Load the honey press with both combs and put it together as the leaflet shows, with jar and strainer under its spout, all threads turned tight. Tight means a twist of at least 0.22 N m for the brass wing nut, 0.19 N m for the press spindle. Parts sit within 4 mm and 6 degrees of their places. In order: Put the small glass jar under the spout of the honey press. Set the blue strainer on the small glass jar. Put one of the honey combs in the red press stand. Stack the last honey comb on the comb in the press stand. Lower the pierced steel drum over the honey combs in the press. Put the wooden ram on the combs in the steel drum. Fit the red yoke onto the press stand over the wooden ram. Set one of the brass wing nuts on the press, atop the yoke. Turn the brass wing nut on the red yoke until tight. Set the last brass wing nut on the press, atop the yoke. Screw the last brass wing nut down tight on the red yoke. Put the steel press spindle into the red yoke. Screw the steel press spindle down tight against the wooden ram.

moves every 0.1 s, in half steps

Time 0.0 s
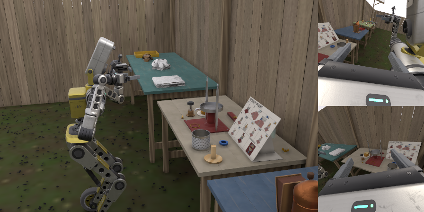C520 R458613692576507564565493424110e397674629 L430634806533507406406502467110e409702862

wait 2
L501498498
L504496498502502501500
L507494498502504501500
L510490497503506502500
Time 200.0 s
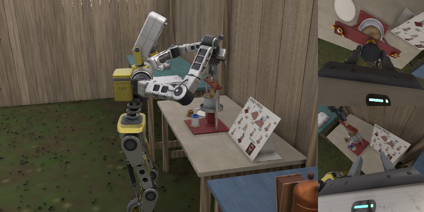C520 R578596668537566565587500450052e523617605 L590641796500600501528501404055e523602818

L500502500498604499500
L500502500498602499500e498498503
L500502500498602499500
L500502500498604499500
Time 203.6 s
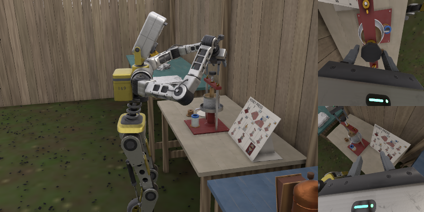C520 R578596668537566565587500450052e523617605 L590642796500600500400500508066e524604818

L500500500500398500500
L500500500500398500500
L500500500499398502500
L500500500499400502500
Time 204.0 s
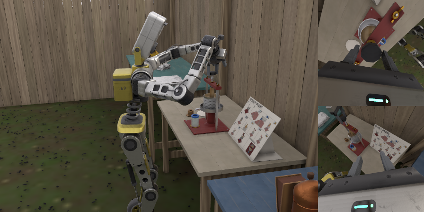C520 R578596668537566565587500450052e523617605 L590642796500600499423500436066e523604818

L500500500500400500500e497492500
L500500500500398500500
L500498500500398500500
L500500500500400500500
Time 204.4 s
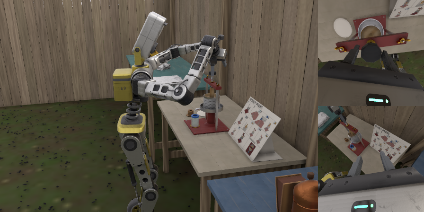C520 R578596668537566565587500450052e523617605 L590642796501600500490500401066e523603818

L500500500499400502500
L500500500499398502500
L500500500500398500500
L500500500500400500500
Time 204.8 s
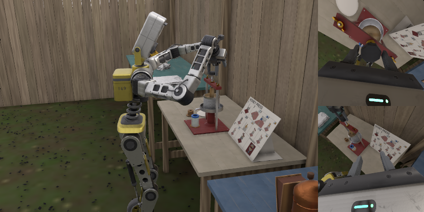C520 R578596668537566565587500450052e523617605 L590642796501600500562500422066e523603818

L499500502499400502500e498490499
L500500500499398502500
L501500498500404500500
L500500500502434501500
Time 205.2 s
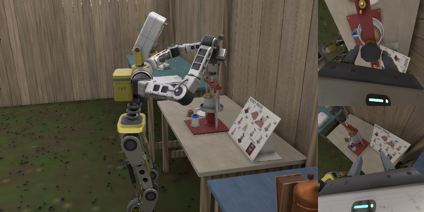C520 R578596668537566565587500450052e523617605 L590642796500600500598500482066e523601818

L500500500502466501500
L500500500500488500500
hold
hold
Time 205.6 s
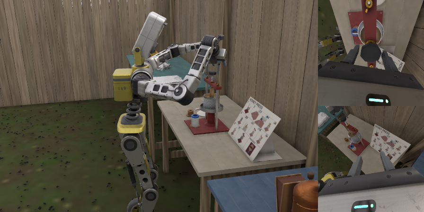C520 R578596668537566565587500450052e523617605 L590642796500600501600500491066e523601818

L500500500500500500460
L500500500500500500460
L500500500500500500460
L500500500500500500490
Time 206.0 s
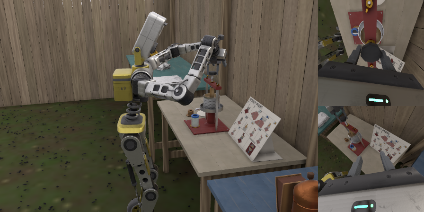C520 R578596668537566565587500450052e523617605 L590642796500600501600500491055e523601818

L500500500500508500490
L500500500500546500490
L500502500500584500500
L500502500500602500500
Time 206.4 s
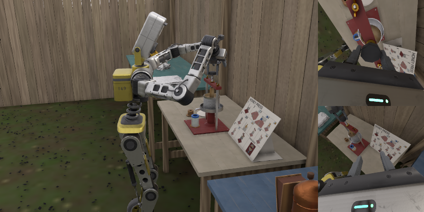C520 R578596668537566565587500450052e523617605 L590642796500600500587500450055e523602818

L500502500500606500500
L500502500500608500500
L500502500498608499500
L500502500500606497500
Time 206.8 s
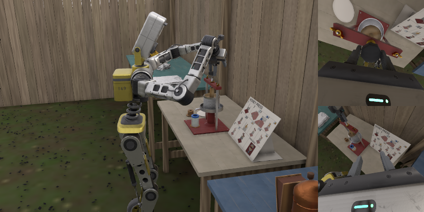C520 R578596668537566565587500450052e523617605 L590642796500600500523500403055e523603818

L500502500500606497500e498498503
L500502500500606500500
L500502500500606500500
L500502500500608500500
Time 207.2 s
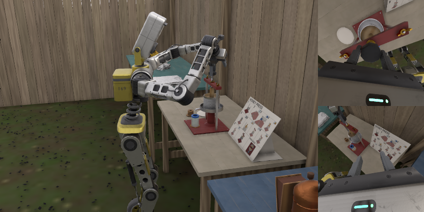C520 R578596668537566565587500450052e523617605 L590642796500600500446500416055e523603818

L500502500500608500500
L500502500500606500500
L502502501500606500500
L502502501498606499500
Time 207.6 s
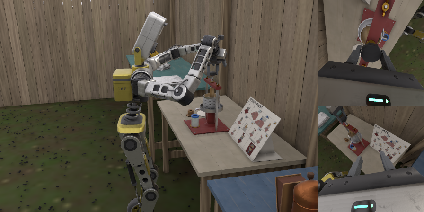C520 R578596668537566565587500450052e523617605 L590643796500600500402500482055e524605818

L502502501500606497500
L502502501501608498500e500496500
L502502501501608498500
L502502501500606497500
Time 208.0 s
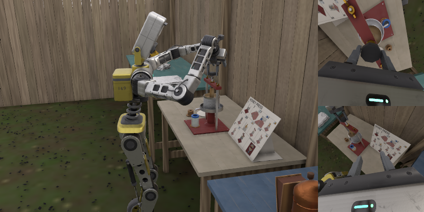C520 R578596668537566565587500450052e523617605 L590643796499600500419499559055e524605818

L502500501500602497500
L502500501500586497500
L502500501500564497500
L502500501498546499500
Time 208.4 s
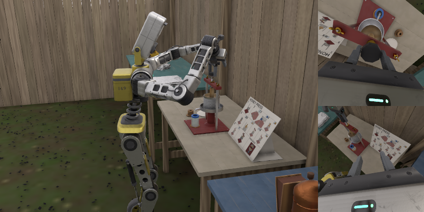C520 R578596668537566565587500450052e523617605 L590643796499600500464499593055e524605818

L502500501498534499500
L502500501498518499500
L500500500498508499500
hold
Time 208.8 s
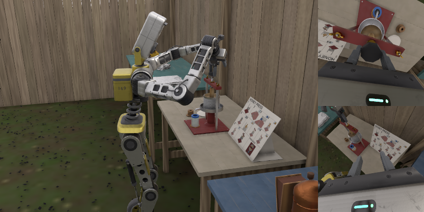C520 R578596668537566565587500450052e523617605 L590643796499600500475500597055e524606818

hold
L500500500500502500515
hold
hold
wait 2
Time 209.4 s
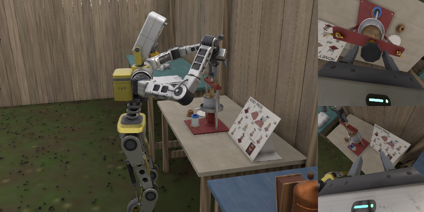C520 R578596668537566565587500450052e523617605 L590643796499600500475500597070e524606818

hold
L500490500
L500472500
L500456500
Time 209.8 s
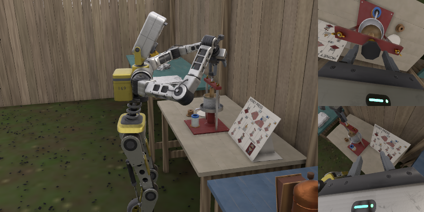C520 R578596668537566565587500450052e523617605 L590639796499600500475500597070e524604818

L501446498
L501448498
L500458500e500472487
L499472502e499476492
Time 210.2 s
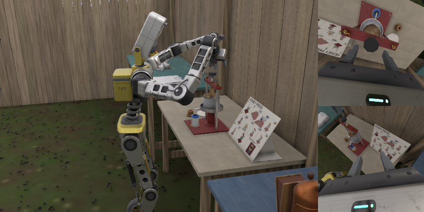C520 R578596668537566565587500450052e523617605 L590629796500600500475500597070e525599814

Le497490498
hold
hold
hold
L481500498503500490500
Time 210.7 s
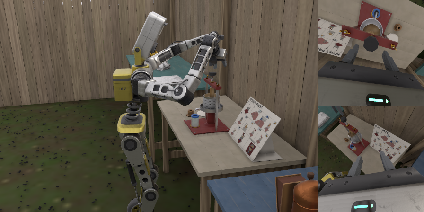C520 R578596668537566565587500450052e523617605 L590628796499600500475500597070e525597814

L460498497506500476500
L438488495506500469500
L425478490507500468500
L421476484507500468500
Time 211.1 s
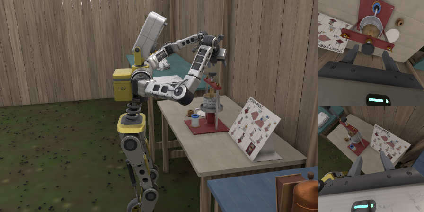C520 R578596668537566565587500450052e523617605 L578626794521598505475500597070e511600828

L424480484508500471500
L439484488507500475500
L457490490505500481500
L479496494502500491500
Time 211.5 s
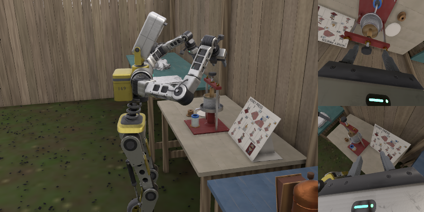C520 R578596668537566565587500450052e523617605 L564622791540591510475500597070e499603835

L494498498501500498500
L500500500
hold
hold
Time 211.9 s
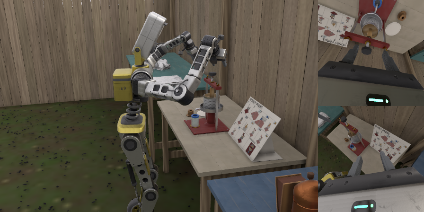C520 R578596668537566565587500450052e523617605 L564622791541591510475500597070e499603835

hold
hold
hold
hold
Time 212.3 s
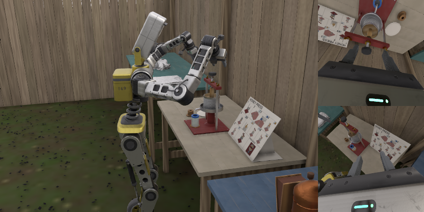C520 R578596668537566565587500450052e523617605 L564622791541591510475500597070e499603835

hold
hold
hold
hold
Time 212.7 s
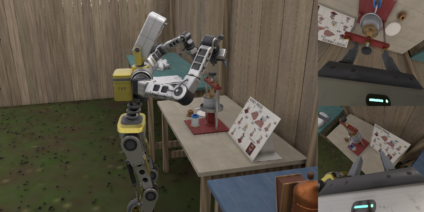C520 R578596668537566565587500450052e523617605 L564622791541591510475500597070e499603835

done
